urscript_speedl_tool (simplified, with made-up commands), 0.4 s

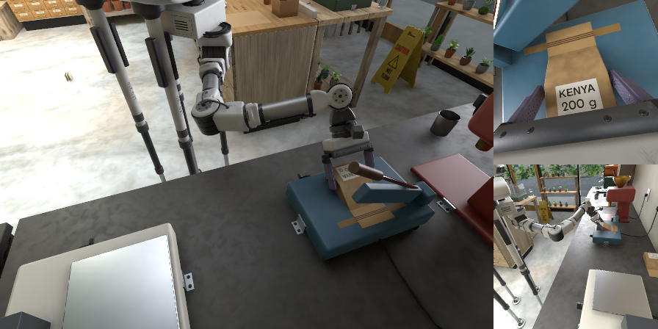R 277 535 442, 21 77 -61, -95 1 -32, 110. Camera 1531, -1 73 68, 100 2 0

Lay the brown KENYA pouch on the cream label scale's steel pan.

speedl(in_tool([-0.006, 0.000, 0.008, 0.00, 0.00, 0.00]), a=5)
rq_move(67)
